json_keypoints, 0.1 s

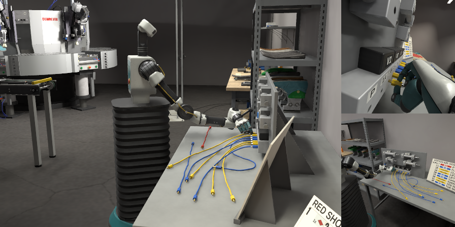R 547 -525 57, 27 -62 -73, -34 -77 53, 3, tips 18 34 106, 18 59 108, 6 44 65, -10 42 58, -21 41 53. Base. Camera -330 -2369 651, 21 95 -22, 98 -21 -1
{"arm": {"points": [514.5, -450.0, 145.3, 551.0, -516.1, 51.3, 543.1, -533.8, 63.5], "thumb": [18.4, 33.6, 105.9], "index": [18.4, 58.8, 108.0], "middle": [6.1, 44.4, 64.8], "ring": [-9.8, 42.5, 57.9], "little": [-21.5, 40.8, 52.6]}, "base": [0.0, 0.0, 0.000]}

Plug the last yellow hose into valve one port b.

{"arm": {"points": [518.5, -451.8, 145.2, 554.4, -519.1, 52.0, 547.5, -534.6, 62.7], "thumb": [21.4, 53.6, 93.9], "index": [22.4, 39.8, 96.0], "middle": [6.1, 44.4, 64.7], "ring": [-9.8, 42.5, 56.9], "little": [-21.5, 41.8, 52.6]}, "base": [0.2, 0.0, 0.000]}
